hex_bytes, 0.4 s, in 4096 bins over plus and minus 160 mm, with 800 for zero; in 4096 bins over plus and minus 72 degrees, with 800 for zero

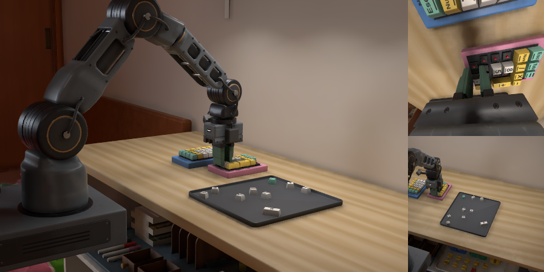R 57 367 1431, 0 100 0, 82 0 58, 16. Base. Camera 407, 0 21 98, 100 -2 0

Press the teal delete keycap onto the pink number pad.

800800800800800800AB5800800800
